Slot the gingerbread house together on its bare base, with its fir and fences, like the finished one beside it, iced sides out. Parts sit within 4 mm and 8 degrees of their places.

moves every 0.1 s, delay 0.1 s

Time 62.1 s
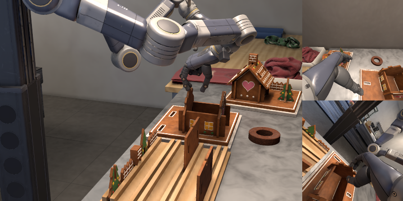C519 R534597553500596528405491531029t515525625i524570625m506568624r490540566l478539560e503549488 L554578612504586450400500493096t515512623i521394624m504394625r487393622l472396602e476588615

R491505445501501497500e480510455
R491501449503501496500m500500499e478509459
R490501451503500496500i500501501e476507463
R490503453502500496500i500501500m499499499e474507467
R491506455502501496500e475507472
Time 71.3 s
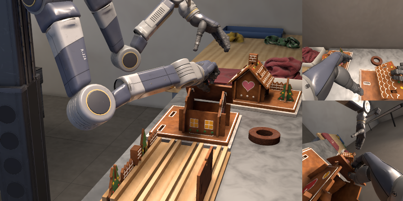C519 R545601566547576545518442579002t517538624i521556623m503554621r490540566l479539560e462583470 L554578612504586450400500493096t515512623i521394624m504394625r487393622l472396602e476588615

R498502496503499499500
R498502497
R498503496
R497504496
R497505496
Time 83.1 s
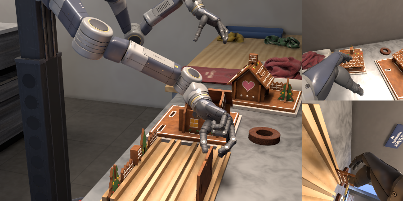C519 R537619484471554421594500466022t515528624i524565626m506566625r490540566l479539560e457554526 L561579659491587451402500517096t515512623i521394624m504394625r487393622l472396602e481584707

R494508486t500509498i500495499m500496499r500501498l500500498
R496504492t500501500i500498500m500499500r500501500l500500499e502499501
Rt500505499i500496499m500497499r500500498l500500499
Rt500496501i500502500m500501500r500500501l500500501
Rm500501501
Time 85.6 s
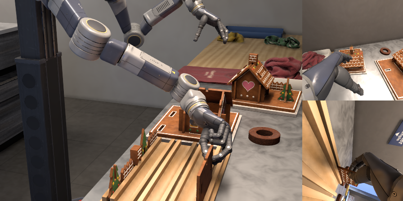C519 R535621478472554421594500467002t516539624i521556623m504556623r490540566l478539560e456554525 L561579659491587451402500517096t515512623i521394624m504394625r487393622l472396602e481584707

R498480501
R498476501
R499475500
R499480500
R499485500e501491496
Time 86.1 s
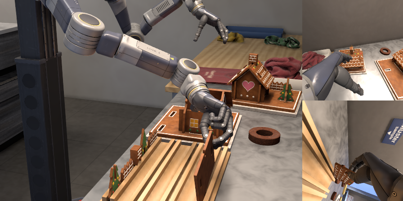C519 R535609478472555421594500467002t517539624i521556623m504555622r490540566l478539560e453549520 L561579659491587451402500517096t515512623i521394624m504394625r487393622l472396602e481584707

R499492501
hold
hold
hold
hold
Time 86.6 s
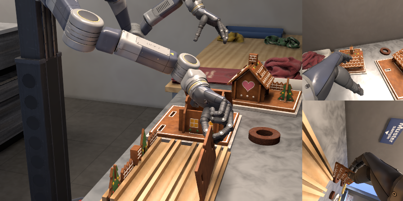C519 R535607478472554421594500466001t517538624i521556623m504555622r490540566l478539560e452547519 L561579659491587451402500517096t515512623i521394624m504394625r487393622l472396602e481584707

R498498506499497502500 Lt500492501i500508501m500508500r500508500l500506503
R496497512498494504500 Lt500489501i500512501m500512500r500512500l500509505
R494496518498490506500 Lt500488501i500513501m500512500r500512500
R493496523497487508500 Lt500488500i500511500m500512500r500512500l501506503
R492496525497486509500 Lt500488500i500511500m500512500r500512500l501509503
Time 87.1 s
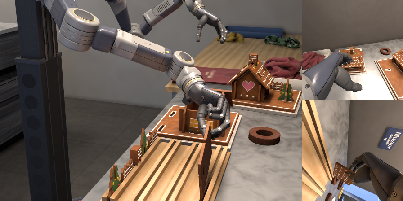C519 R534606484478551417597506478001t517538624i521556623m504555622r490540566l478539560e450546517 L561579659491587451402500517078t515500624i521408626m504406625r488406622l472404607e481584707

R492496525497485510500 Lt500488500i500510500m500512500r500512500l500510502
R492496524497485510500e494488493 Lt500488500i500511500m500512500r500512500l500512501
R492496525497485509500e496487494 Lt500489500i500512500m500512500r500512500l499507499
R492496525497485509500 Lt500491500i500512500m500512500r500512500l500505498
R492496525497486510500 Lt500491500i500513500m500512500r500512500l500508499
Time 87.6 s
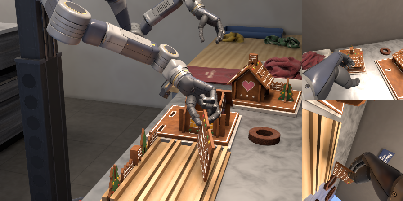C519 R531604498495543410597524506001t517538624i521556623m504554622r490540566l478539560e445541513 L561579659491587451402500517041t515482624i521426626m504426625r488426622l473421610e481584707

R492496525497486510500 Lt500490500i500511500m500512500r500511500l500511500
R492496525497485509500 L499500498t500490500m500505500r500505500l500512500
R492495524497485509500 L497500489502501499500t500499500r500504500l500509500
R492496525496485509500e504483498 L494500477504503498500t500495498i500505498m500503499
R491497525494485507500 L492500464505506498500t500497500i500501500m500502500
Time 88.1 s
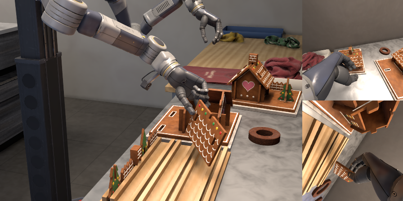C519 R528602511513539409585542531001t517538624i521556623m504554622r490540566l478539560e443534511 L560580655491588453402500519018t515471625i521439626m504437625r488438622l472436609e481584706

R491496525492486504500 L490500454507507497500t500495499i500502499m500501499
R491496524491486502500 L489500450508508497500t501489497i500505499m500502499e519493492
R492497525490485502500 L488500448508508497500t500499500i500499500m500500501e523490491
R492497525490485502500 L488501448508508497500t500498500i499500500m500501500e526489487
R491498524490486502500 L489502448508508497500t499505502i500496501m500499500e528488483
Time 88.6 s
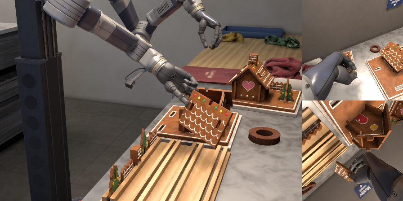C519 R525600526537526411570555545001t517538624i521556623m504554622r490540566l478539560e445529510 L554580629490594467406502533007t516463623i521442625m504440625r488439622l473437609e490581701

R492498524490486502500 L489501448508508497500e529486479
R492498524490485502500 L488501448508509496500e529484475
R492499524490485502500 L488501449508509496500e528482471
R492499525490485502500e504503502 L488501449508508497500e525481466
R492500525491485502500e499510501 L488501448507508497500e522479462
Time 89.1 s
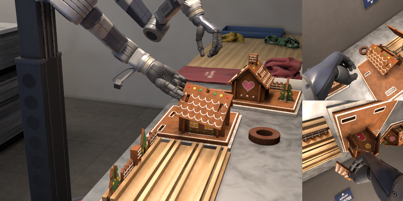C519 R522599539561512422553567552001t517538624i521555623m504554622r490540566l478539560e449527512 L548582601492598484412501548012t515467624i521440625m504439625r488439622l473437609e506573688

R492502524491486502500e497514501 L488501448507508496500
R494505523492488501500e498516501 L488501449508508496500
R496507520493490501500e504512504 L488501449508508497500
R499509515496494501500 L488501448508509497500
R501509511 L488502449508509497500
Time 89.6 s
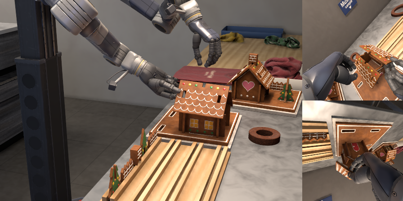C519 R520601552577504436539576552001t517538624i521555623m504554622r490540566l478539560e449534513 L542583572497600501421497561012t515467624i521440625m504439625r488439622l473437609e515560664

L488503449507508496500
L489505450507508496500
R499499501 L489511453507508497500
L491516457507508497500
L495523472505506497500
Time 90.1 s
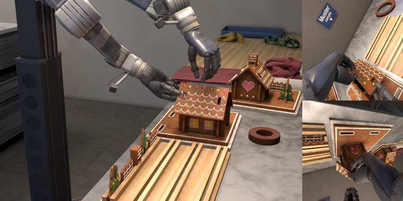C519 R520603554577504437538576552001t517538624i521555623m504554622r490540566l478539560e450536514 L536587544504598517432490572012t515467624i521440625m504439625r488439622l473437609e509546635

L498527488503504498500
L501524501
L502515507
L502507507
hold
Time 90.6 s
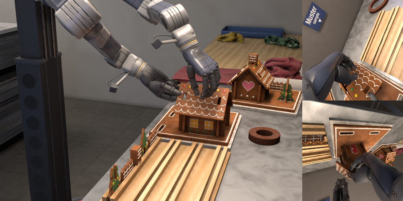C519 R520603554577505437538576552001t517538624i521555623m504554622r490540566l478539560e451536515 L535598540508597521435489575012t515467624i521440625m504439625r488439622l473437609e501545626

hold
hold
L499499502
hold
R500499502
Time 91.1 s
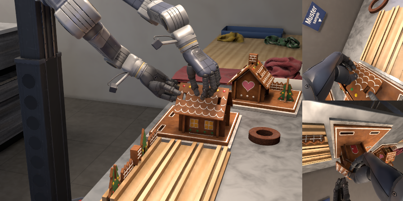C519 R520603554577505437538576552001t517538624i521555623m504554622r490540566l478539560e451536514 L536599540508597521435489575012t515467624i521440625m504439625r488439622l473437609e501546627

R501499502
R500499502
hold
hold
R500502504497499499500
R502505506495499499500
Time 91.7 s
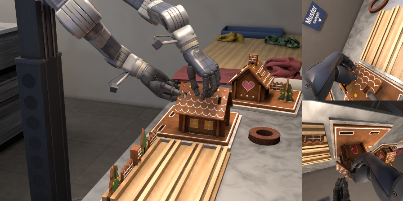C519 R520603554577505437538576552001t517538624i521555623m504554622r490540566l478539560e451537515 L536599540508597521435489575012t515467624i521440625m504439625r488439622l473437609e501546627

R502505507495499500500
R501504506495500500500
R500502504
hold
hold
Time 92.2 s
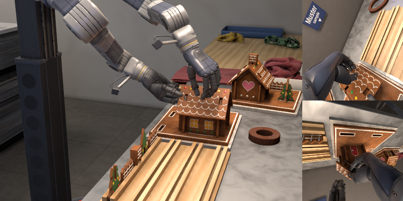C519 R522606556578499437538580546001t517538624i521555623m504554622r490540566l478539560e455540518 L536599540508597521435489575012t515467624i521440625m504439625r488439622l473437609e501546627

hold
R500500502 L500503506
R500501503 L502507510
R500501504 L503508512500501500500e507505509
R500501504 L502508512
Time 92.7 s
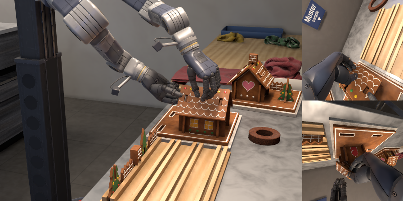C519 R522606557578499437538580547001t517538624i521555623m504554622r490540566l478539560e455541518 L536601542508597521435489575012t515467624i521440625m504439625r488439622l473437609e502548629

L502508511
L502507509
R500500502 L501505507
R500501503 L500504507
R500501503 L501505507
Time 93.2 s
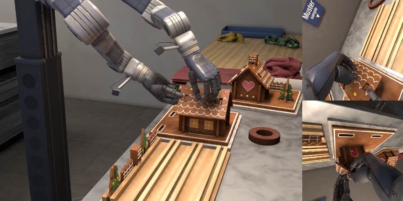C519 R522607557578499437538580547002t517538624i521555623m504554622r490540566l478539560e455541519 L538604546508598521436489576012t515467624i521440625m504439625r488439621l473437609e505551634

R501501503 L501505506
R501501503 L501506507
R501501503 L501506507
R501501503 L501507507
R500501503 L501506507
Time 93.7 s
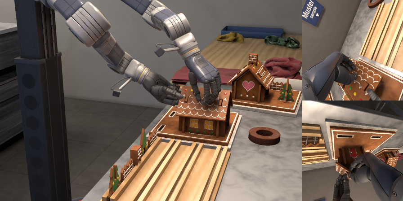C519 R522608559578499437538580546001t517538624i521555623m504554621r490540566l478539560e456543520 L538606547509597521436490576012t515467624i521440625m504439625r488439621l473437609e505552635

R500500502 L501505506
Ri500494498 L501505506
hold
Lr499499501
R500500501500500500500t500513495i499495498m500496498
Rt500504499i500498500m500499500 L500503504
Rt500499500i500501500m500501500 L500501502500499500500
Rt500498500i500502500m500502500 L500499501500500500500
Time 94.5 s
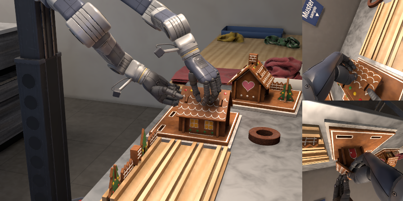C519 R522609559578500437538580547003t517537625i522556623m503554622r490540566l478539560e456543520 L538606547509597521436490576012t515467624i521440625m504439625r487439621l473437609e505552635

Rt500497500i500504500m500504500 L499498499
R499499502t500497499i500505500m500505500 Lr500499501
Ri500502500m500501500 L498498500
Rt499495500i501501501m501502502 Lr501501500
Ri501502502m502504503
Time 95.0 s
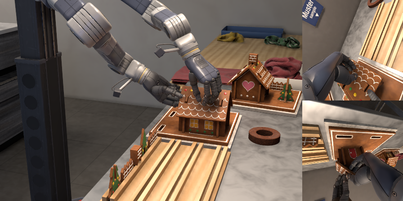C519 R523609559578499437538580547011t517533624i522560623m503558622r490540566l478539560e456543520 L538606546509597521436490576012t515467624i521440625m504439625r487438622l473437609e505552635

Rt499497500i501503501m502505502
Rt499499500i501503501m501504502 Lr500500499
Rm501503501 L500499502
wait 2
R499499500 L499499502
hold
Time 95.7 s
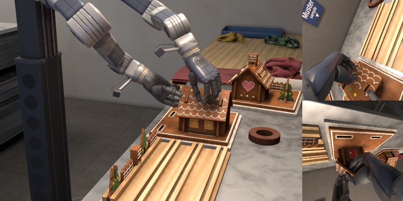C519 R522609559578499437538580547020t516529624i523564625m506564625r490540566l478539560e456543520 L538606546509597521436490576012t515467624i521440625m504439625r488439621l473437609e505552635

hold
R489499505t500492500i500509500m500509500 L497491496
R479497508500501500500t500490500i500511500m500511500 L495481492
R475493505502504500500 L496470498498499500500
R476490499505508500500 L499465511496496501500
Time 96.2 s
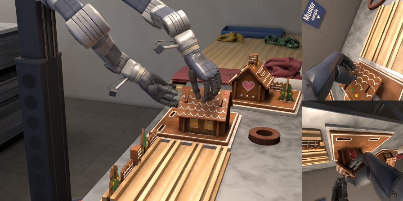C519 R518608560578500437538580547033t515523624i523571625m506572625r490540566l478539560e455545520 L537602544509597521436490576012t515467624i521440625m504439625r488439621l473437609e505550633

R483492493508511501500 L504471529494494503500e520505531
R490496488510514501500 L508481545492492504500e521515545
R494498486511515501500 L510488552491491504500e515522551
R494499485511514501500 L510492553492491503500e509522550
R493499484510514501500 L509495553492491503500
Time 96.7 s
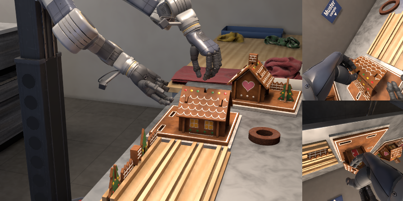C519 R509606555562512423548573550041t515519624i523575625m506575625r490540566l478539560e447547516 L540588561503600509428496569012t515467624i521440625m504439625r488439621l473437609e514555651

R493499483510515501500 L509495552492492504500
R494499484511515501500 L510495552492492504500
R494499484511515500500 L510496553492491504500
R494499484510515501500 L510496553492491504500e484519541
R495499483510514501500 L510496552492492504500e482517538
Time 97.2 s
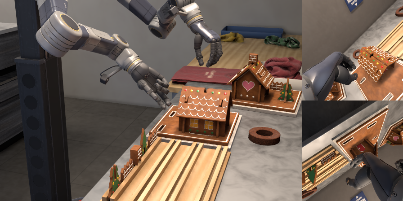C519 R505606545538530413561563548041t515519624i523575625m506575625r490540566l478539560e437548513 L546585589496600492417501556012t515467624i521440625m504439625r488439621l473437609e511568677

R495499482511514501500e485498496 L510496552492492504500e478517534
R494499482511515501500e486498496 L509496551492491504500e476516530
R494500482511515501500 L509495551492491503500
R494500481510514500500 L509495551492492503500
R494500481508514497500 L509495552492492504500
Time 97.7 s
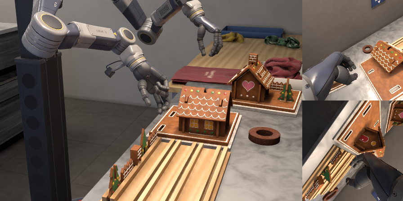C519 R501607535512549414573555542041t515519624i523575625m506575625r490540566l478539560e428548511 L552583617492596475409503541012t515467624i521440625m504439625r488439621l473437609e498578696

R493500481507515494500 L509496552492491504500
R493500481507515492500 L509496551492491503500e480506514
R494501482506514491500 L509496550492492503500e484503514
R494501482505514490500 L508496546493493503500e487501510
R493501482506515491500 L507496541494494503500
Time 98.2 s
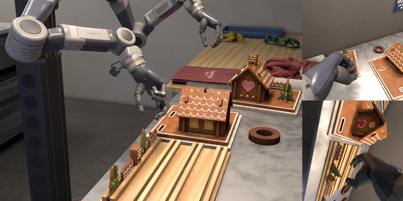C519 R497608524496561421588540526041t515519624i523575625m506575625r490540566l478539560e416552512 L558580644491590458403502525012t515467624i521440625m504439625r488439621l473437609e485583705

R493502482506515491500 L506497530496495502500
R493502481505514491500 L503499519497497501500
R493502481506514491500 L501499510
R493502481506514491500 L500499503500499500500
R493502482506514491500 L499499500
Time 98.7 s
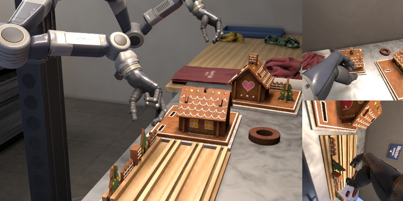C519 R493609514486571431598521503041t515519624i523575625m506575625r490540566l478539560e404557516 L561579659491586450402501518012t515467624i521440625m504439625r488439621l473437609e481584707

R493503481506515491500
R492504481505515491500
R492505482505514491500
R493507483505512492500e491508509
R494509486504511493500e494507507
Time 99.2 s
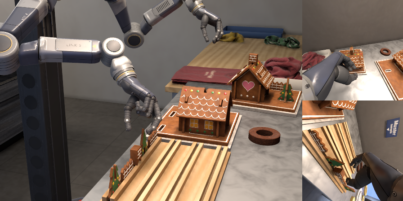C519 R489612504482581444597505477041t515519624i523575625m506575625r490540566l478539560e396563522 L561579658492587451401501517012t515467624i521440625m504439625r488439621l473437609e481584707

R496511491503507496500e497507507
R498512496501503498500e499506506
R499507499 L499500501
hold
hold
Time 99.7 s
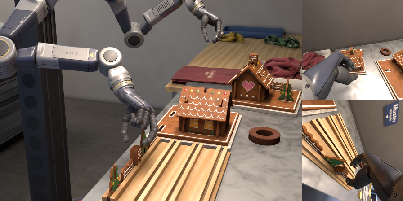C519 R487618500482585450594500466041t515519624i523575625m506575625r490540566l478539560e394566526 L561579658492587451401501517012t515467624i521440625m504439625r488439621l473437609e481584707

R499505501501500500500t500505500i500496500m500496500
R499512501t500506500i500495500
R499515501i500495500m500496500
R499515501t500501500i500499500m500499500
R499514500t500506498i500497499m500497499r500500499l501500499
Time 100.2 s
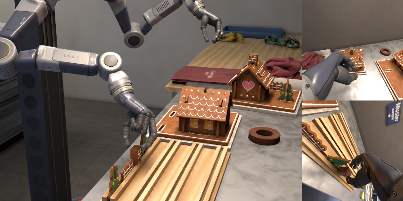C519 R487622500482585451594500466031t516524624i523570625m506572625r490540566l478539560e394568527 L561579658492587451401501517012t515467624i521440625m504439625r488439621l473437609e481584707

R499511500t500501500i500499500m500499500r499500500l501500500
R499505501t500506499i500496500m500497500r500500498l500500499
Rt501511498i500494499m500495499r500500497l500500497
Rt499497501i500501500m500499501r500500501l500500501
Rm500501501r500500502
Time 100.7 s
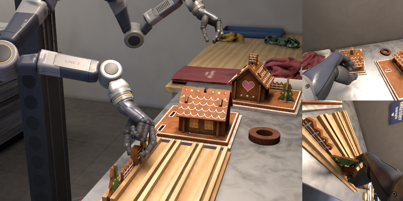C519 R487627500482585450594500466020t516531623i523566625m506568625r490540564l479539558e394570529 L561579658492587451401501517012t515467624i521440625m504439625r488439621l473437609e481584707

Rt499491502m500502501l500500502
Rt500497500
hold
R499499499
hold
